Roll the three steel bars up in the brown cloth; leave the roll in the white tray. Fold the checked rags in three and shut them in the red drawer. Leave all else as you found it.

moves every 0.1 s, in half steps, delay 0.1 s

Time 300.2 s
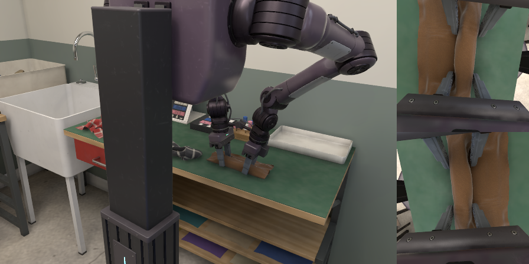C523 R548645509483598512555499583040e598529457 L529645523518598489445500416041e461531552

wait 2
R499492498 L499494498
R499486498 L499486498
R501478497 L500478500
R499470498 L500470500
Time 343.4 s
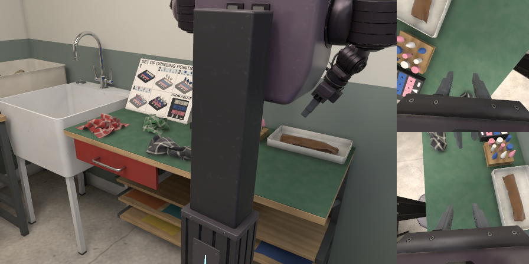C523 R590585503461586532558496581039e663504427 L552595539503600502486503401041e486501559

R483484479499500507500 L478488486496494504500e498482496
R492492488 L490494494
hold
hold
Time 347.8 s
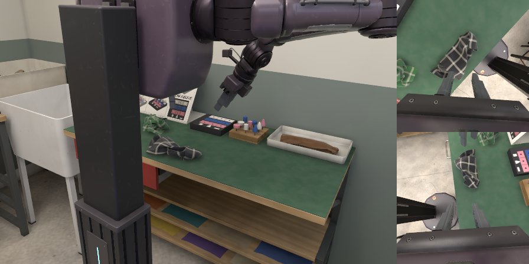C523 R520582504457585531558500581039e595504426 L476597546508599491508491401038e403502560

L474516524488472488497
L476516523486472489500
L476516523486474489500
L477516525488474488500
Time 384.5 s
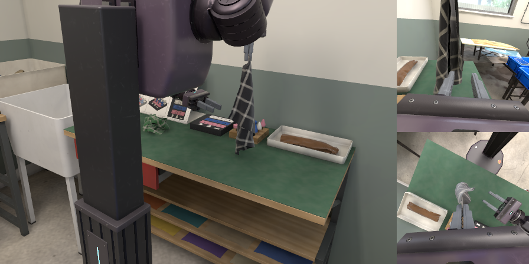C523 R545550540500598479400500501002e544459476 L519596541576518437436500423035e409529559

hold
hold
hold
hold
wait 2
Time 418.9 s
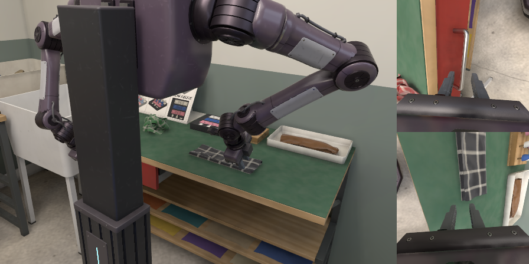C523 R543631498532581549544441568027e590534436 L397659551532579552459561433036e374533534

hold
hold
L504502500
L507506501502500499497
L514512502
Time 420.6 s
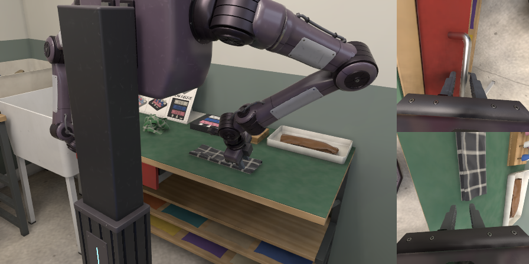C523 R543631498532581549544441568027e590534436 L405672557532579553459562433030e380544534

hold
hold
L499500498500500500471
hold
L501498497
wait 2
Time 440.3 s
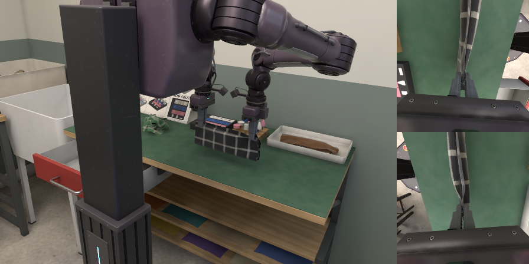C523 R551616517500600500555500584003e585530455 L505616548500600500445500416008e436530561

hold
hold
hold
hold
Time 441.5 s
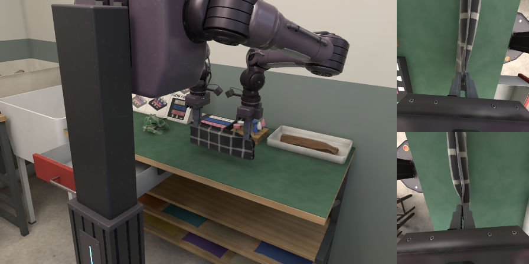C523 R544617518499600500555500584003e577530456 L499616548499600500445500416008e428530562

B477543501
B475548501
B473552501
R497498499 B471555501
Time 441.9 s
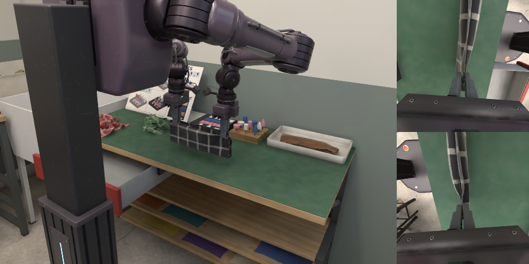C523 R523616521500600500554500584003e556530459 L477616551500600500446500416008e407530565

B469558502
B468560502
B468560502
L497498499 B468560501
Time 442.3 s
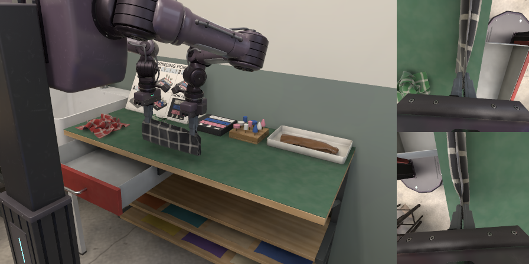C523 R493616526500600500554500584003e528530464 L447616555500600500446500416003e378530568

B468560501
B469558501
B471555502
B473551501
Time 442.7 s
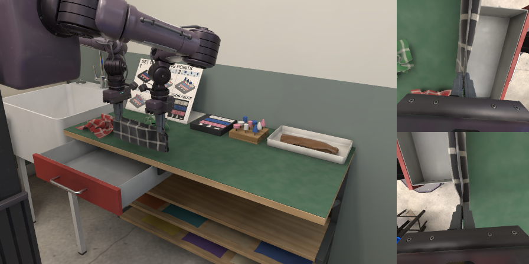C523 R463616530500600500554500584003e498530468 L417616559500600500446500416003e347530572

B475547501
B477542501
B481536501
B484530501
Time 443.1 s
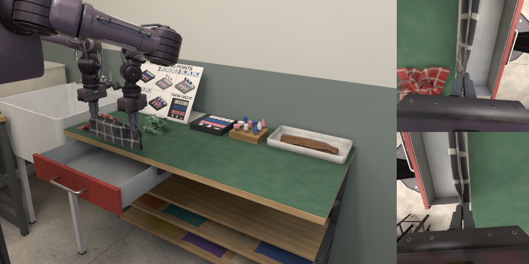C523 R438616533500600500553500585003e474530471 L392616563500600500447500415003e323530574

B488523500
B492516500
B496509500
hold
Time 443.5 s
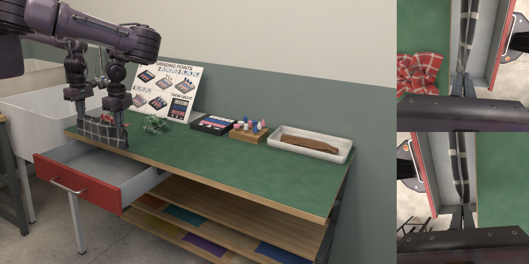C523 R426616535500600500553500585003e462530473 L380616564500600500447500415003e311530576

hold
hold
hold
hold
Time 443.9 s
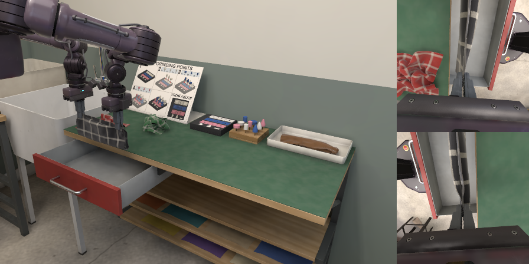C523 R426617535500600500553500585003e461530473 L380616564500600500447500415003e310530576

hold
hold
hold
hold
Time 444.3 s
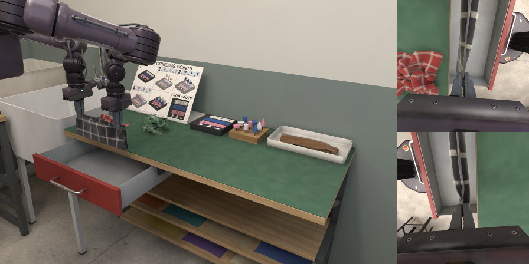C523 R426616535500600500553500585003e461530473 L379616564500600500447500415003e310530576

hold
hold
R499508498 L497508499
R500520500502500499500e496500506 L498520501502500499500e506500499
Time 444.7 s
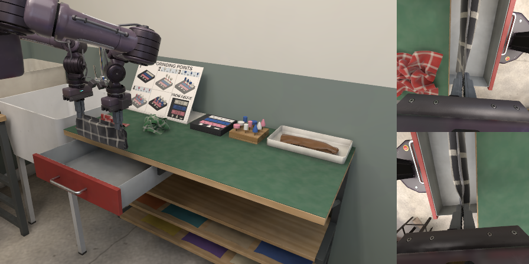C523 R426616535500600500553500585003e461530473 L380616564500600500447500415003e310530576

R502536504e493506508 L501536502e510506497
R504550507504500498500e490516507 L504550504504500498500e510516493
R504564507504500498500 L503564505504498498500
R505570506505498497500 L503570505503498496500
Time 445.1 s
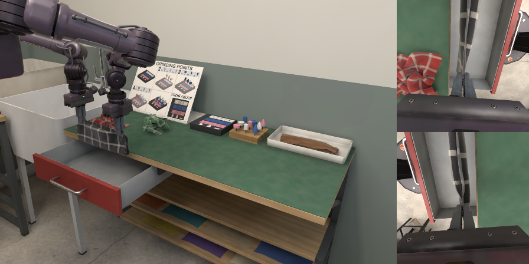C523 R426624536500600501553499585003e460532474 L380624565500600502447502415003e311532575

R505570506 L503570505503500496500
R504570507503500496500 L503570505504500498500
R503566505503500496500 L503566505504500498500
R502560504504500498500 L501560502504500498500
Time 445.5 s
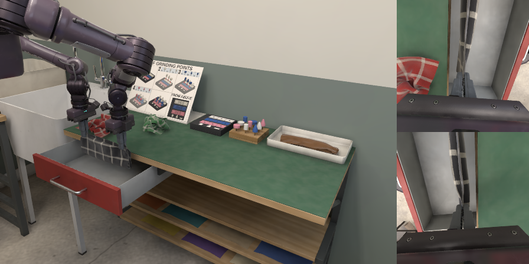C523 R428640538502600503552496585003e456539475 L381640566502600504447504415003e313539572

R502554499504500498500 L499552498
R498546496 L498546496
R496538491 L494540492
R491532487500500500500 L491534487
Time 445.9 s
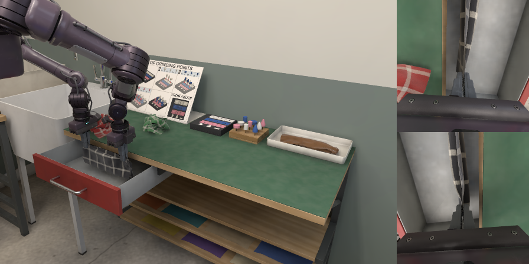C523 R428653538503600505552494585003e451544476 L381653567502600505447505415003e316544569

R488528481498500501500 L488528481498500501500
R487524478496500502500 L488522479496500502500
R486520476496500504500 L484520477495500503500e506508495
R483520475496500504500 L484520477e506508495
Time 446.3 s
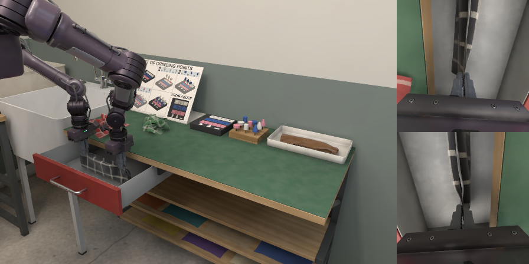C523 R426660535503600503552496585003e449548476 L379660563502600503447504415003e316548566

R486520476495500503500 L486520476496498502500
R485520474495500503500 L483520475495500503500
R483520475495500503500 L483520475495500503500
R484520477495500503500e488508508 L484520477495500503500
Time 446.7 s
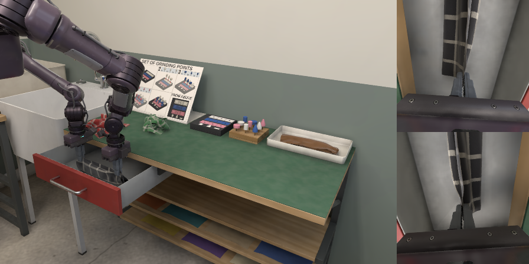C523 R423665529500600499552501585003e448550475 L376665558500600500448500415003e316550565

R486520476495500503500 L486520476495500503500
R488520479496500502500 L487520478496500504500
R488522479497500504500 L488520479497500504500
R488520479497500504500 L488520481496500502500
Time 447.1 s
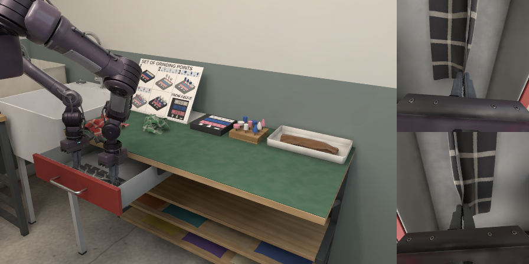C523 R420670525498600496552505585003e446552475 L373670553497600496448495415003e317553563

R488518481496500502500 L488520481496500502500
R490516485496500502500 L490516485496500502500
R492510488 L492510488
R496506491498500501500 L494506492
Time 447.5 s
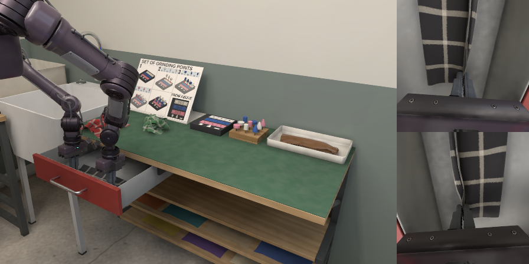C523 R417674521496600493552508585003e444555475 L371674550496600493448492415003e317555561

hold
hold
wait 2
R498498496 L498500496
R497498495502500499500 L497498495
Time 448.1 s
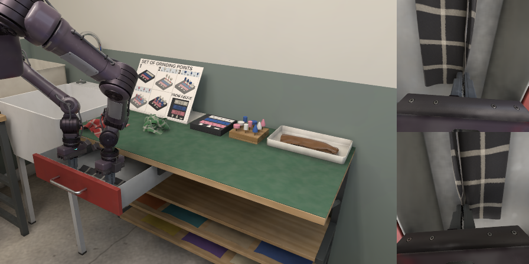C523 R417675520495600493552509585003e443555474 L370675549496600493448492415003e317556560

R496498493 L495498494
R496496493502500499510 L494498492502500499506
R495496494502500499506 L496498493
R496498496501500497512 L496496496502500499512
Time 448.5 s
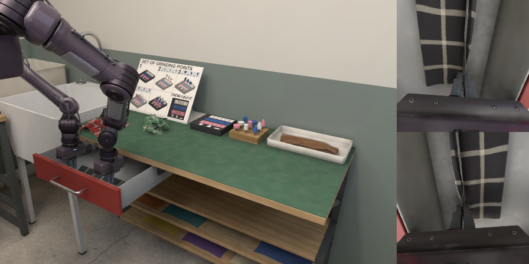C523 R416675519496600494552507585003e444555473 L369675547496600494448492415003e316556560

R498498496
R498498496500500500500
R499498498
hold
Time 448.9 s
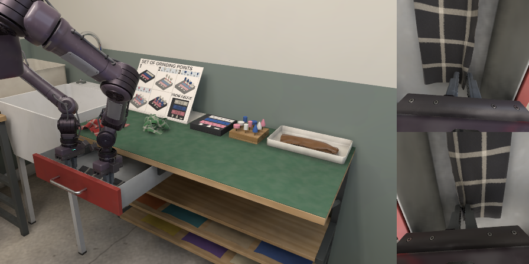C523 R416675518497600494552507585014e445555473 L369674547496600494448493415015e315556561

hold
R499498498500500500505 L499498498500500500505
R498498496 L496498497
R499496494 L494496496502500499507
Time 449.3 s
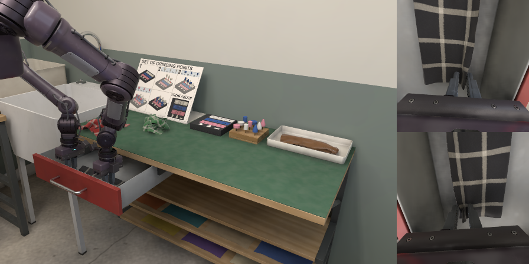C523 R416674518496600494552507585020e445555473 L369674547496600494448493415015e315556561

R500496491502500499500 L489496496
R499494489504500498500 L487494495502500499500
R498492487504500498500 L485492496504500498500
R500488487504500498503 L484488499504500498500
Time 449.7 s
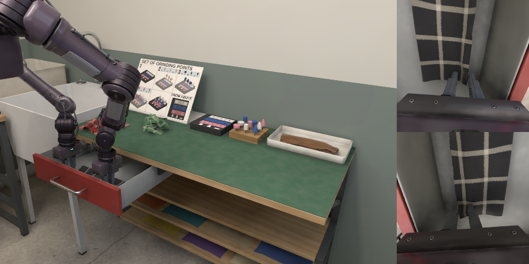C523 R416674517497600496552505585020e446555471 L367673547497600495448494415022e313555561

R502480490 L487482500
R501474493 L489474501502500499500
R504464498 L495464503e488478517
R505454502502500499500 L496456506
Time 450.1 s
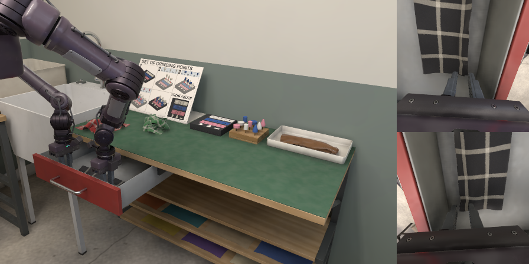C523 R416669515498600497552504585023e450553468 L364669547498600497448496415022e309553564

R507444505 L500446509502500499500
R508438507502500499503e521470503 L504436512502500499504
R509428513 L507426514502500499500
R510422515501500497500 L509422518502500499505
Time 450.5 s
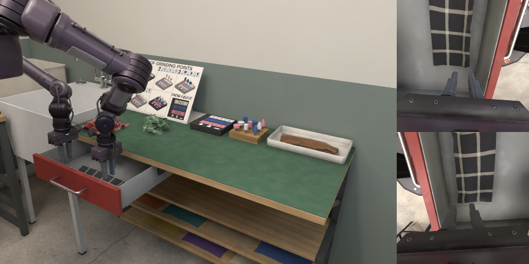C523 R418656517499600498552502585026e455547466 L365656549499600498448498415022e305547568

R510426515 L508428516502500499500
R509438513502500499500 L509436513502500499506
R507454510502500499500 L506454508502500499500
R504470504502500499503 L503472505
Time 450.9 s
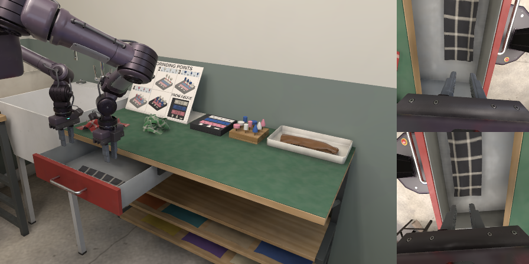C523 R420641520500600500552500585026e459541466 L367641553500600500448500415028e302541572

R500486500 L501486502
hold
hold
hold
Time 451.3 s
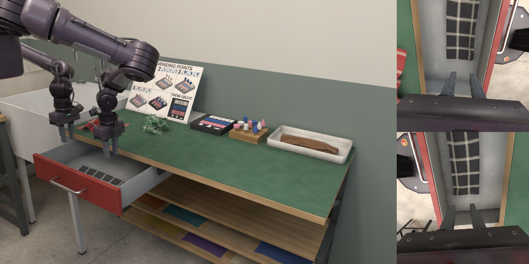C523 R421639521500600500553500585029e460539465 L367638554500600500448500415028e302539572

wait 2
L499498498 B502499503
B509496513
B519491526
R502500504 B528486539
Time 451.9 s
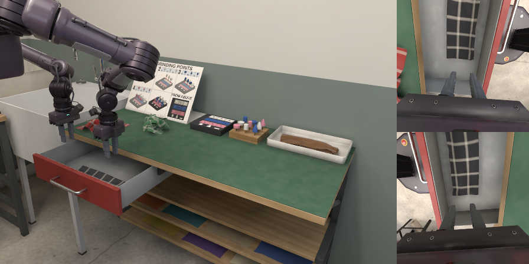C523 R421638522500600501551500586029e461539468 L367638554500600500449500414028e302539573

B536483550
B541482557
B544481561
B545480562
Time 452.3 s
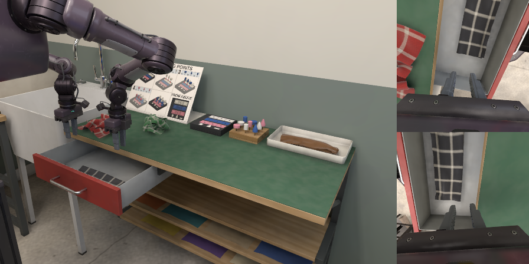C523 R426639546500600500536500593029e475539503 L367639569499600500464500407028e299539575

B543481560
B539483555
B533485547
B525488536
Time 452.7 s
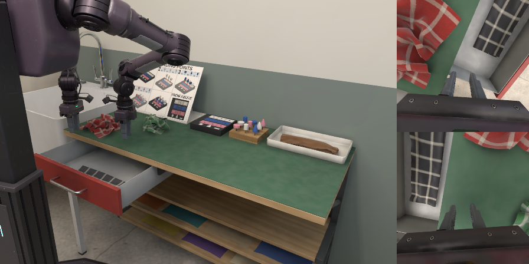C523 R425639569500600500520500598029e481539530 L364639581500600500480500402028e296539577

B516493523
B507497510
hold
hold
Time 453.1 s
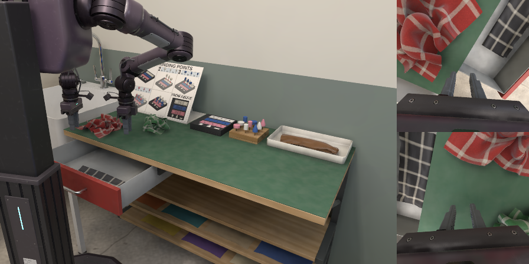C523 R424639580500600500513500599029e483539545 L362639587500600500488500401028e294539577

hold
hold
hold
hold
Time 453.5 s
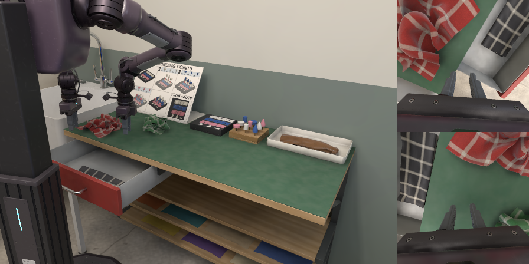C523 R424638578500600500513500599029e482539544 L361638586500600500487500401028e295539577

hold
hold
R498496501500496500500 L502498495500498500500
R497496508500490500500 L506498495500494500500
